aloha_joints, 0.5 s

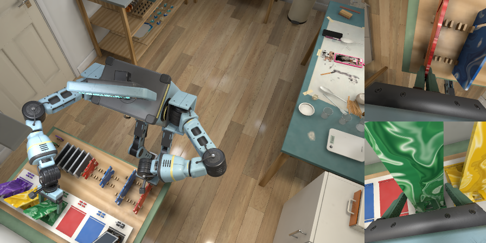R joints 133 28 -118 84 75 -56 67, 688 -186 85, 53 -4 -85, -6 -100 1, 98. L joints 141 52 -114 129 98 -77 70, 391 219 82, 0 0 -100, -7 -100 0, 5. Torso joints 396. Base. Camera 726 548 1417, -47 -21 -86, -38 92 -1
[2.455, 0.912, -1.984, 2.259, 1.709, -1.352, 1.214, 0.05, 2.328, 0.486, -2.053, 1.462, 1.314, -0.985, 1.173, 0.89, 0.396, 0.000, 0.000, 0.000]

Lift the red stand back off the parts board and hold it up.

[2.586, 0.877, -1.852, 2.117, 1.964, -1.465, 1.063, 0.00, 2.402, 0.518, -2.044, 1.561, 1.324, -1.040, 1.180, 0.89, 0.395, 0.000, 0.000, 0.000]
